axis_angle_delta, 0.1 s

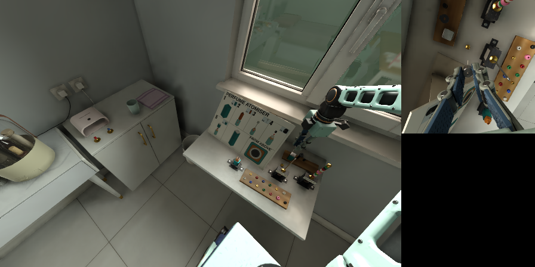R 581 157 215, 1 0 -100, -71 -71 0, 17. Base. Camera -28 190 798, 43 45 -78, 72 -69 0

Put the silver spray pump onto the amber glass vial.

position: -3.5 2.6 0.8; rotation: -0.02 0.02 1.00 16.5; gripper: 0.0
